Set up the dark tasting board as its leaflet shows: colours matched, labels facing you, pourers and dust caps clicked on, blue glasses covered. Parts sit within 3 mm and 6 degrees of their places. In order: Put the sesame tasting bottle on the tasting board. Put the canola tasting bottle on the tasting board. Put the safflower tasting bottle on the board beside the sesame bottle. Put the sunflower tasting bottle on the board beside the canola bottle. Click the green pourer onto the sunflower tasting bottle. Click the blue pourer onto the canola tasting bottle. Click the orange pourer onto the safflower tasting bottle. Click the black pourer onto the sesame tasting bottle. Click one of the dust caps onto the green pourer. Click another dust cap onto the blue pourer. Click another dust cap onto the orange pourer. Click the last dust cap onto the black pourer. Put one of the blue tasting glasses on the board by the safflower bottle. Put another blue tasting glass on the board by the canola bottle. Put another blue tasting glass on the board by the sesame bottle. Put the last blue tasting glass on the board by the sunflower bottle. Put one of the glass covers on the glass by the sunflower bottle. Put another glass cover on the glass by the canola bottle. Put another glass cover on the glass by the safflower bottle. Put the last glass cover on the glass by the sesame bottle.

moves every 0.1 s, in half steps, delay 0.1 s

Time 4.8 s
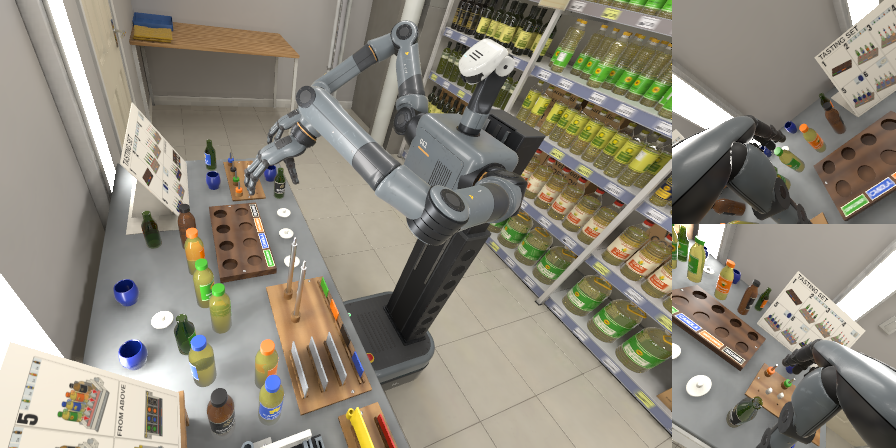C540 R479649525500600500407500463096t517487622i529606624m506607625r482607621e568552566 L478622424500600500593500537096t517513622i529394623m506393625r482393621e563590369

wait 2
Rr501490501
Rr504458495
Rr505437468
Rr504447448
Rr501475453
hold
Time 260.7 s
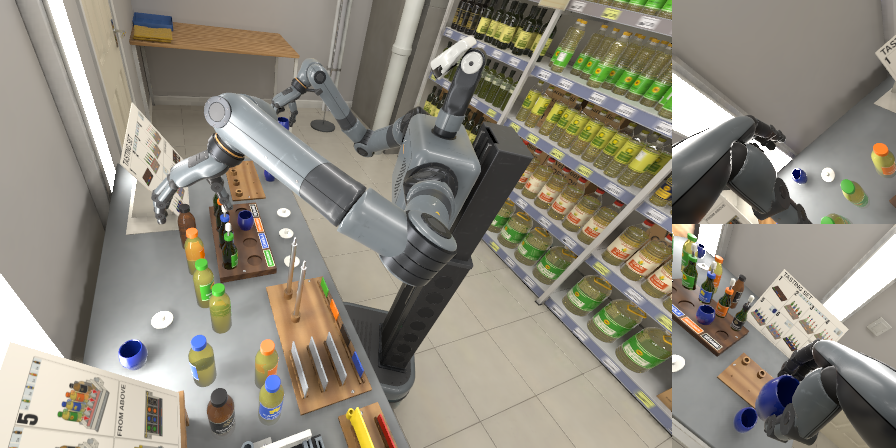C540 R471639546500600501410500456048t517514624i526579625m506579624r486543557e557649558 L446612378500600500596500529096t517513622i529394623m506393625r482393621e543581336

R490534397497482500500
R490534400500482500500
R491534401500482500500
R491534398499484501500
R491534398499484501500
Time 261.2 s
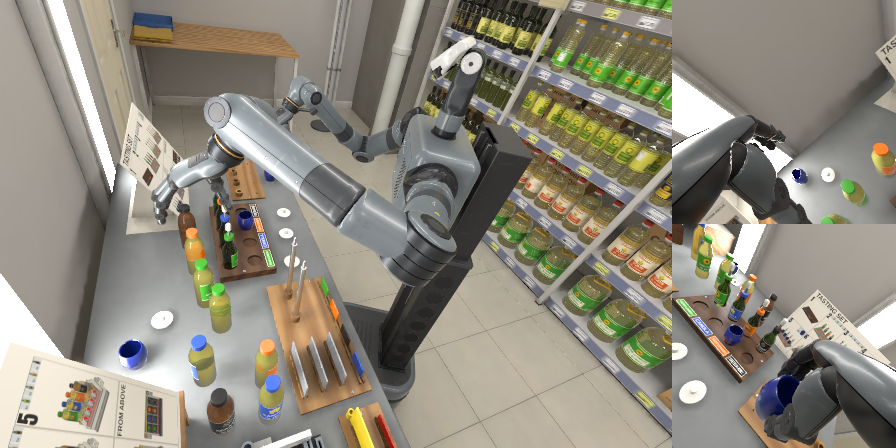C540 R468649518500600500419500442048t517514624i526579625m506579624r486543557e555653552 L446612378500600500596500529096t517513622i529394623m506393625r482393621e543581336

R490534400500482500500
R491534401499482499500
R491536401499482499500
R491536401499484501500
R493536400499484501500e479510453
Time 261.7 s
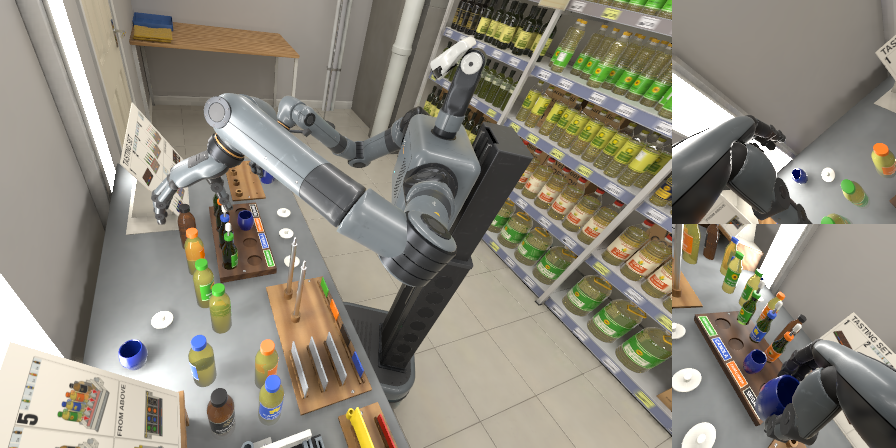C540 R465659488501600500430500428048t517514624i526579625m506579624r486543557e548656541 L446612378500600500596500529096t517513622i529394623m506393625r482393621e543581336

R493536400499482501500
R491536401499482501500
R490538402500484500500
R491542404500484500500
R491544407499484501500
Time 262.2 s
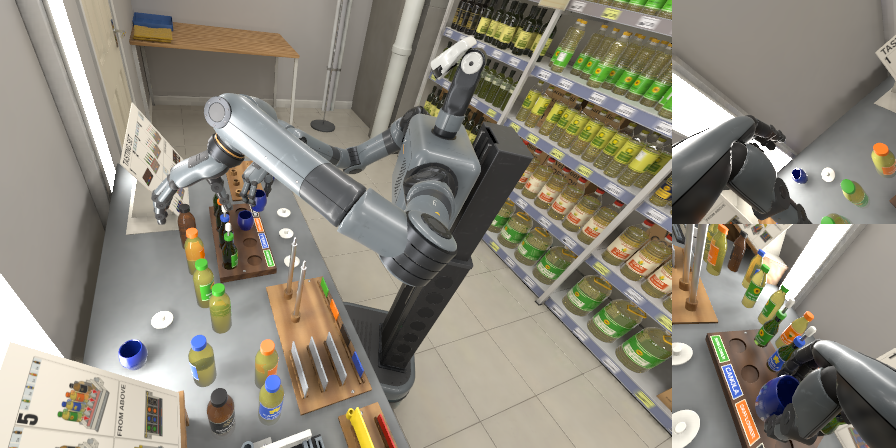C540 R463669464501600500442501419048t517514624i526579625m506579624r486543557e543656531 L446612378500600500596500529096t517513622i529394623m506393625r482393621e543581336

R491552418499486501500
R493558434499488501500
R497550455499492501500e493498484
R498536476499496501500e492492503
R499518493e494492509
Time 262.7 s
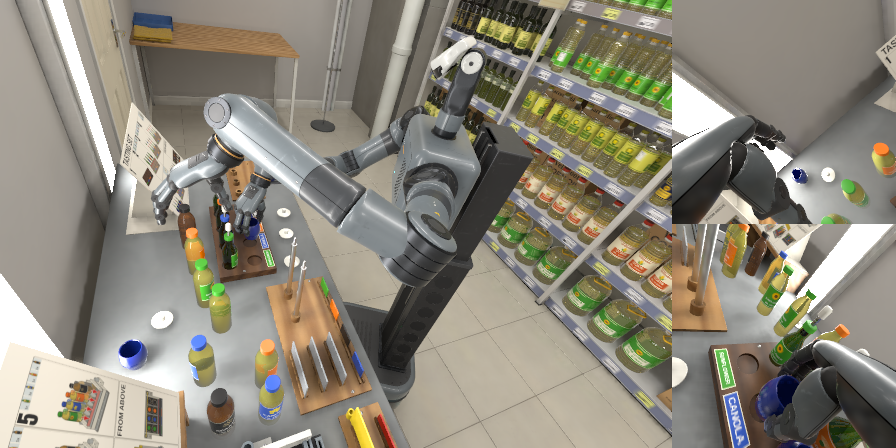C540 R461682445501600500451500413048t517514624i526579625m506579624r486543557e538656521 L446612378500600500596500529096t517513622i529394623m506393625r482393621e543581336

hold
hold
hold
R500502500
R499506501
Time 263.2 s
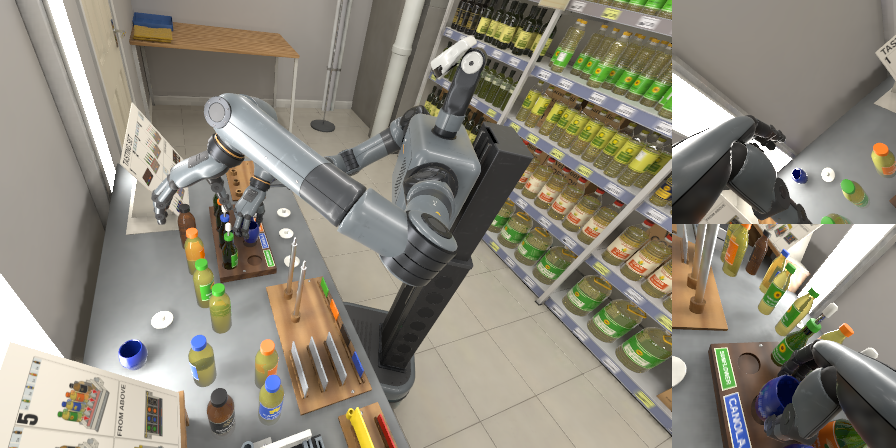C540 R461684445500600500451500413048t517514624i526579625m506579624r486543557e538655522 L446612378500600500596500529096t517513622i529394623m506393625r482393621e543581336

R499512501
R499514501
R500512500
R500510500
R499510499
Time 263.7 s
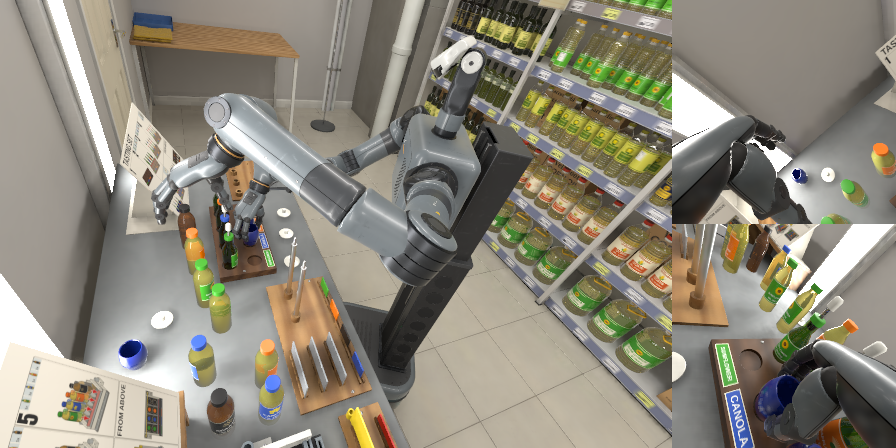C540 R461687445500600500451500413048t517514624i526579625m506579624r486543557e538655522 L446612378500600500596500529096t517513622i529394623m506393625r482393621e543581336

R499510499
R499512499
R500516500
R500510500
hold
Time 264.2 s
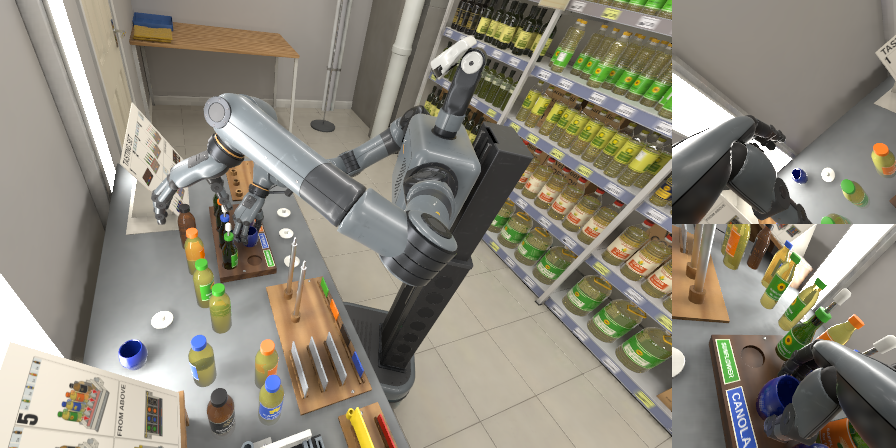C540 R460690445500600499451500413048t517514624i526579625m506579624r486543557e539656522 L446612378500600500596500529096t517513622i529394623m506393625r482393621e543581336

Rt502515498
hold
Rt502512499i500494499m500494499
Rt500504500i500498500m500498500
Rt500499500i500501500m500501500
Rt500499500i500501500m500501500
Rt500498500i500502500m500502500
Rt500498500i500503500m500503500
Rt500496500i500505500m500505500r500499502
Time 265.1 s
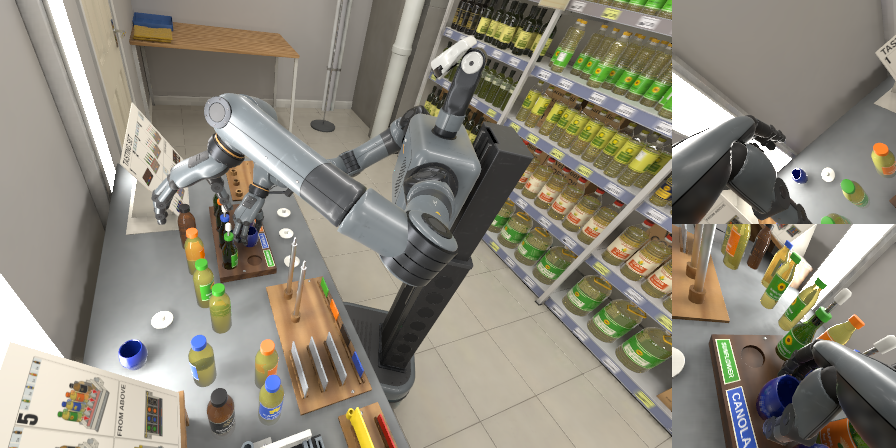C540 R460690445500600500451500413053t517511624i527581625m506581624r486543557e539656522 L446612378500600500596500529096t517513622i529394623m506393625r482393621e543581336

Rr500499505
Rt500498500m500502500r500498506
Rr500498506
Rr500499505
Rr500500504
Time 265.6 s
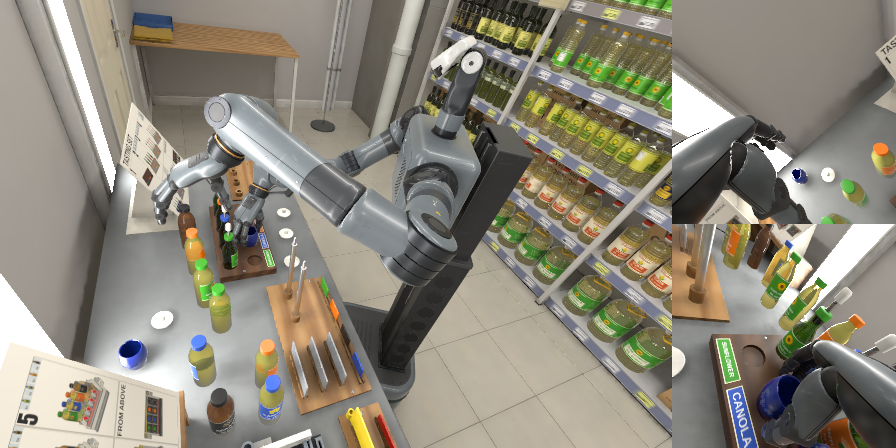C540 R460691445500600500451500413060t517508624i527585625m506585624r487541563e539656522 L446612378500600500596500529096t517513622i529394623m506393625r482393621e543581336

hold
hold
R500492500
R500482500
R500468500
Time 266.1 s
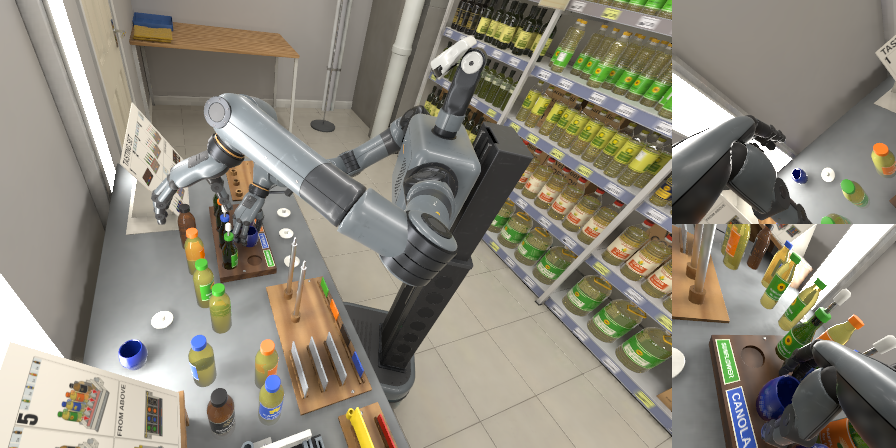C540 R460689445500600500451500413060t517508624i527585625m506585624r487541566e539656522 L446612378500600500596500529096t517513622i529394623m506393625r482393621e543581336

R501456501t500499500i500502500m500502500
R501442504
R500430508500502500500
R499428527500510500500
R500432548501516499500
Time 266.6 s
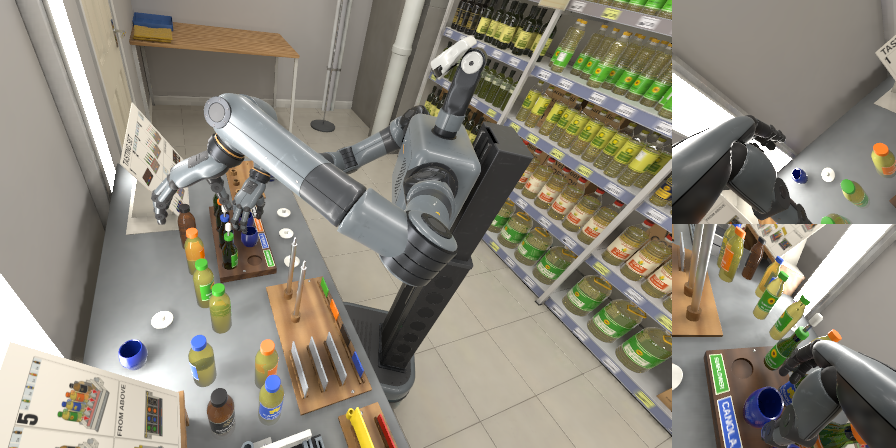C540 R460675446500600499450499413063t516507624i527587625m506587624r487541566e536653523 L446612378500600500596500529096t517513622i529394623m506393625r482393621e543581336

R502438566501522499500
R502444581500526500500
R500456591500528500500
R500470596501530499500
R500484599501532499500
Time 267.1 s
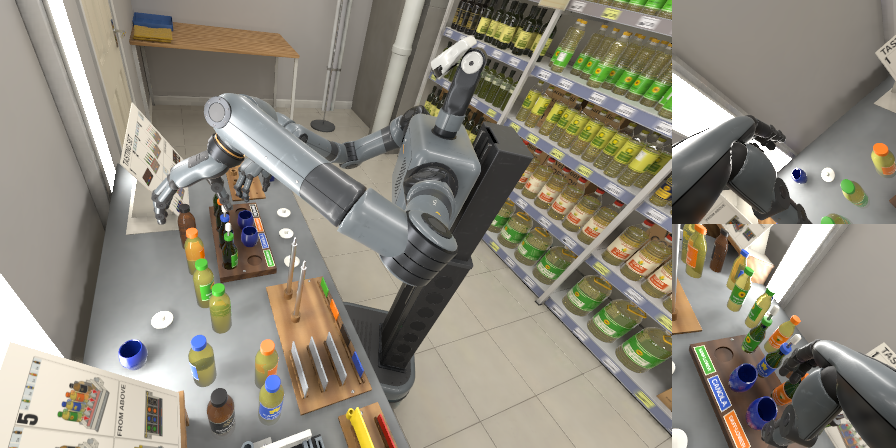C540 R460660467500600499431499427063t516507624i527587625m506587624r487541566e538652532 L446612378500600500596500529096t517513622i529394623m506393625r482393621e543581336

R500494602501534501500
R500500605501534501500
R500502607501534499500
R500504605501534499500
R500506602500534500500e540510525
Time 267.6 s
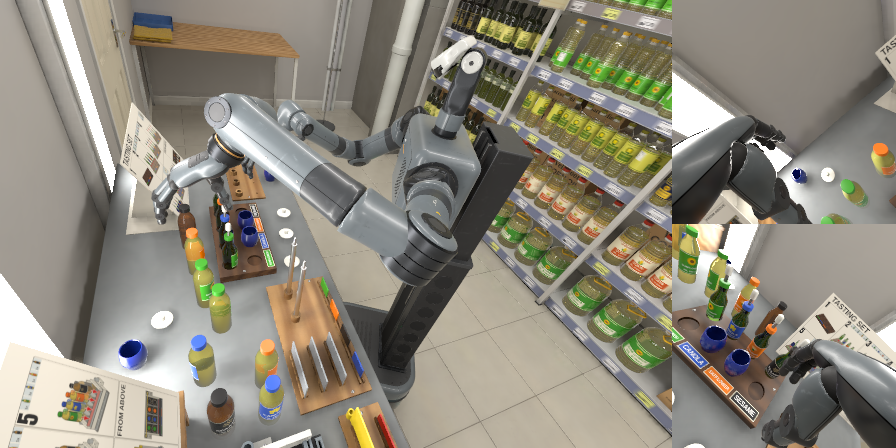C540 R461659495500600500412500453063t516507624i527587625m506587624r487541566e549654544 L446612378500600500596500529096t517513622i529394623m506393625r482393621e543581336

R502508603500534500500e540510522
R500510605501534501500
R499512603501534501500
R500516602501532499500
R500526599501532499500
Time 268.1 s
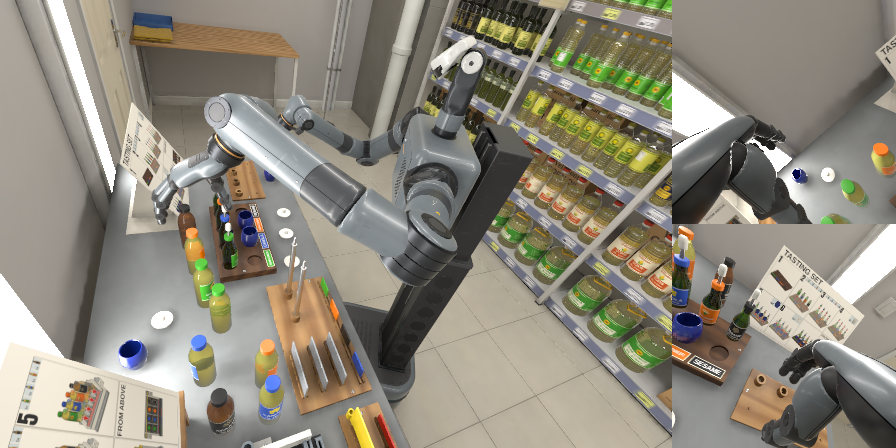C540 R461662526500600500401500486063t516507624i527587625m506587624r487541566e561656552 L446612378500600500596500529096t517513622i529394623m506393625r482393621e543581336

R502538592501530501500
R500548588501528501500
R500552582500526500500
R502556566500522500500
R500556551501518501500
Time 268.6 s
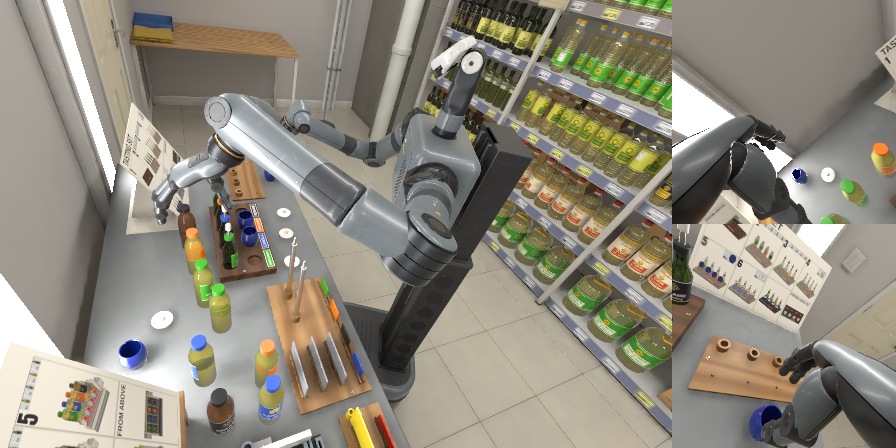C540 R461673547500600500400500509063t516507624i527587625m506587624r487541566e567658553 L446612378500600500596500529096t517513622i529394623m506393625r482393621e543581336

R500550528
R500538508
R500520500501500499500
hold
hold
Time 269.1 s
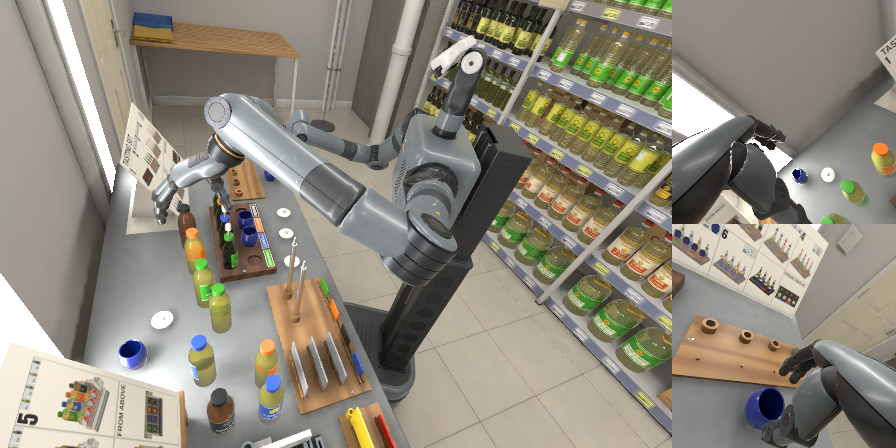C540 R461683552500600501401500515063t516507624i527587625m506587624r487541566e571660552 L446612378500600500596500529096t517513622i529394623m506393625r482393621e543581336

R500504500
R499512501499500501500
R500524503
R500530503
R500534500
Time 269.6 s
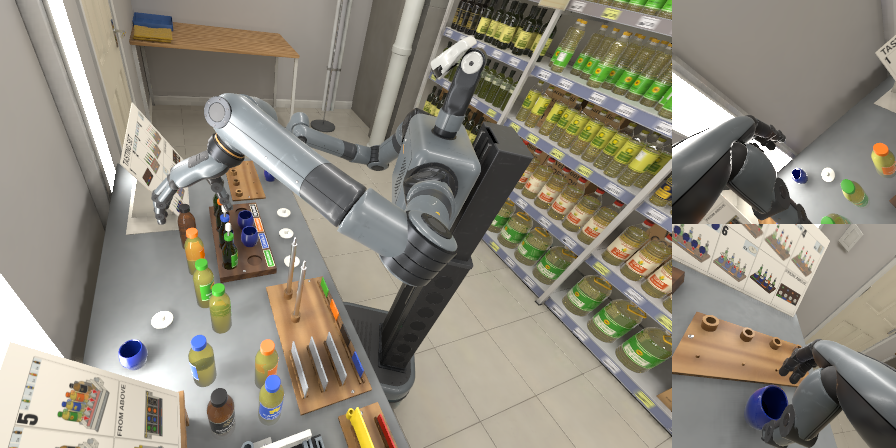C540 R461688553500600500401500515063t516507624i527587625m506587624r487541566e572660551 L446612378500600500596500529096t517513622i529394623m506393625r482393621e543581336

R500534500
R500530500
R500524500
R500516500
R500510500t500503500i500498500m500497500
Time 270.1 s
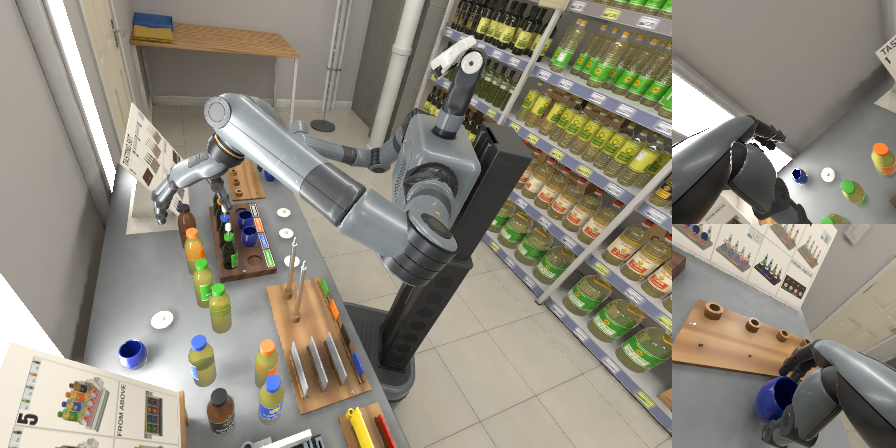C540 R461695553500600500401500515063t516507624i527587625m506587624r487541566e573662550 L446612378500600500596500529096t517513622i529394623m506393625r482393621e543581336

R500506500t500505500i500495500m500495500
R500504500
Rt500505500i500495500m500495500
Rt500504500i500495500m500495500
Rt500504500i500495500m500495500
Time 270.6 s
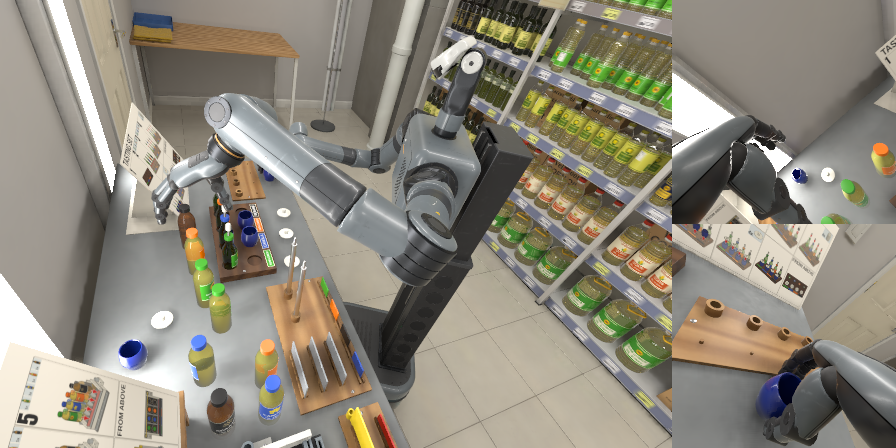C540 R460696553500600500401500515052t516512624i527581625m506580624r487541566e573662550 L446612378500600500596500529096t517513622i529394623m506393625r482393621e543581336

Rt500499500i500500499m500495500
Rt501504500i500498500m500499500
Rt501511499i500496500m500497499r500500497
Rt501517498i499493500m500496499
Rt501515498r500500497
Rt501515498i499491499m500492499r500500497
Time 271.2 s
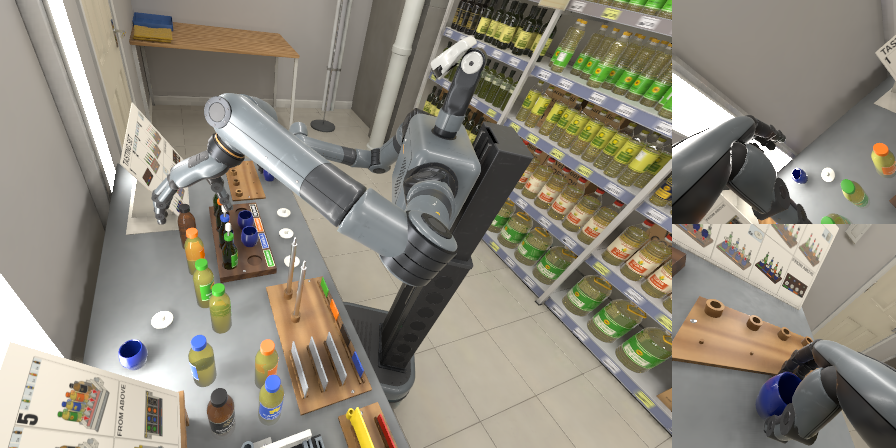C540 R460696553500600500401500515049t517514623i527580625m506579624r487541564e573662550 L446612378500600500596500529096t517513622i529394623m506393625r482393621e543581336

Rr500500497
hold
R501492496500502500500m500492498r500500497
R499482487
R494466469500504500500
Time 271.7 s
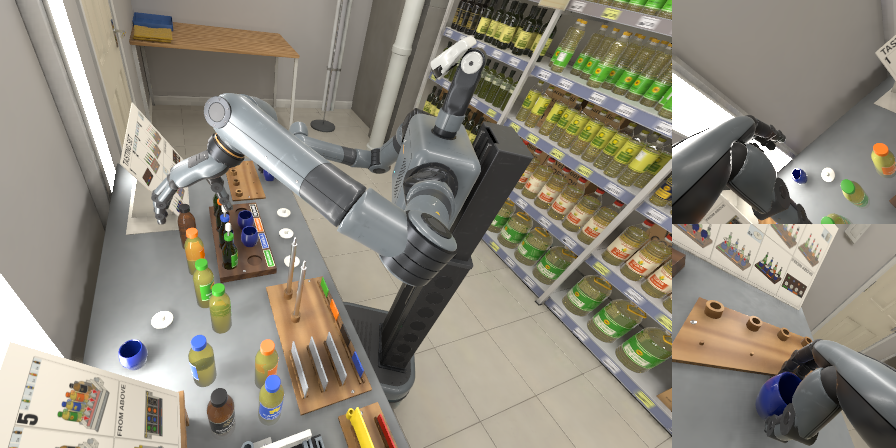C540 R461695552500600500401500516048t517514623i527579625m506578625r487541560e573662550 L446612378500600500596500529096t517513622i529394623m506393625r482393621e543581336

R488456449500508500500r500501498
R484456428500510500500
R483462415500512500500
R480468410500514500500r500501499
R480476407499514499500
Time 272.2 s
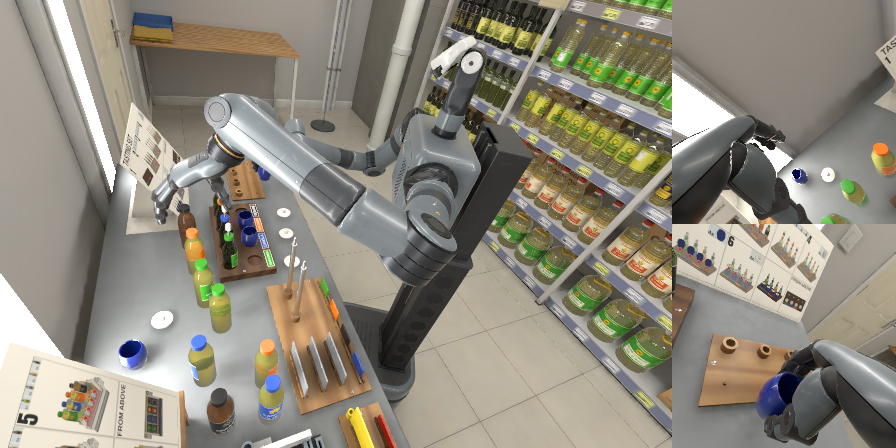C540 R457685535499600500403499525048t517514623i527579625m506578625r487542557e567663544 L446612378500600500596500529096t517513622i529394623m506393625r482393621e543581336

R481482405499514499500
R480486404501514499500
R480490404501512499500
R478492402500512500500
R480498404500514500500
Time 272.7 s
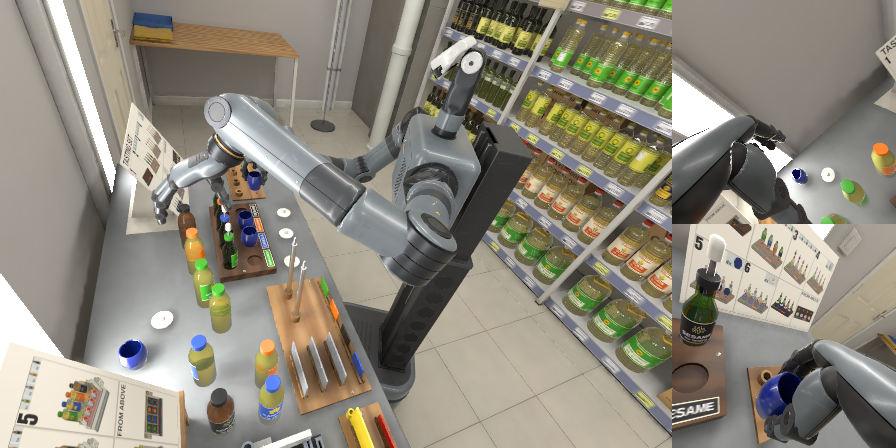C540 R451681507500600500408500538048t517514623i526579625m506578625r486542557e552664528 L446612378500600500596500529096t517513622i529394623m506393625r482393621e543581336

R480502404500514500500e456484459
R481508411500512500500e455476480
R483514424499512501500e458472489
R490516448499508501500e470478493
R494512472500504500500e483488497
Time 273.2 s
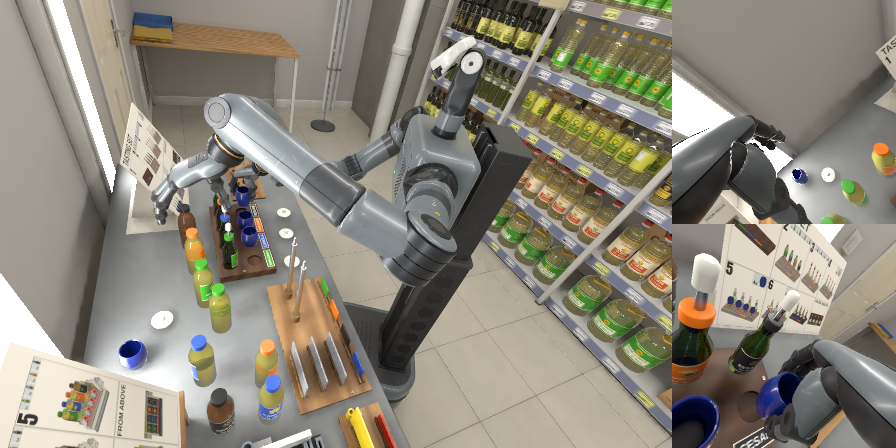C540 R446683486500600500412500548048t517514623i526579625m506578625r486542557e543659521 L446612378500600500596500529096t517513622i529394623m506393625r482393621e543581336

R499506490e493494499
R500502497e499498501
hold
hold
R500502500499500501500
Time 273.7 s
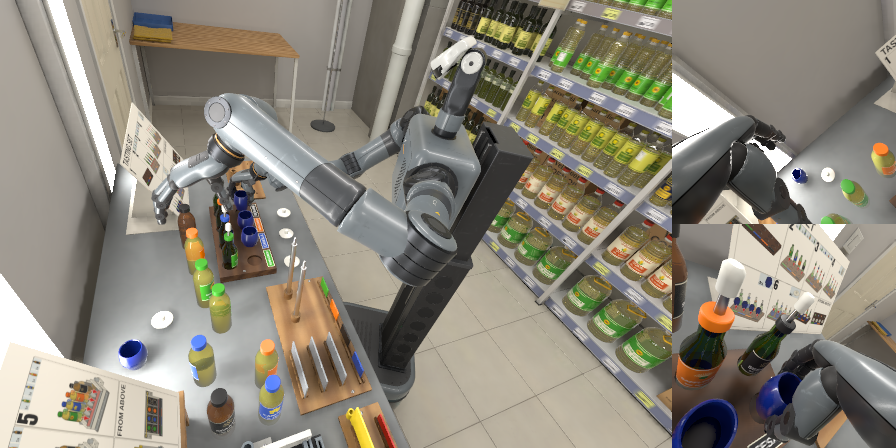C540 R446684483500600500413500549048t517514623i526579625m506578625r486542557e540657521 L446612378500600500596500529096t517513622i529394623m506393625r482393621e543581336

R500508500
R500514500499500501500
R500518500
R500518500
R500516500
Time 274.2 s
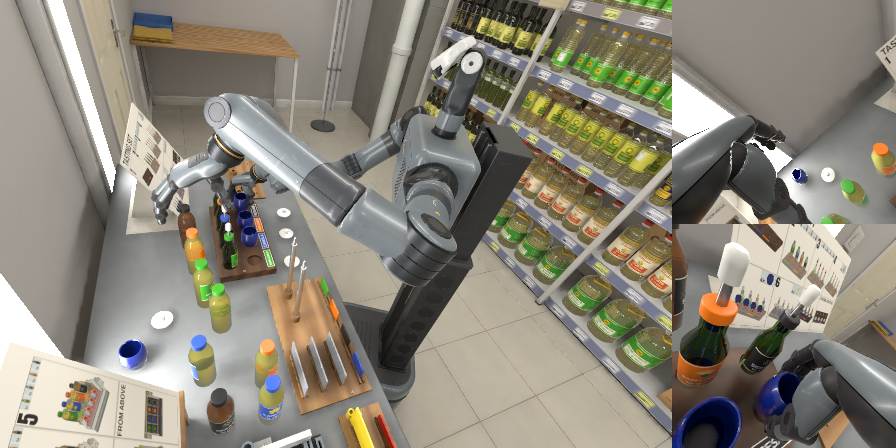C540 R446688483499600499413500549048t517514623i526579625m506578625r486542557e541658521 L446612378500600500596500529096t517513622i529394623m506393625r482393621e543581336

R500514503
R500512503
R500512503
R500514500
R500510500
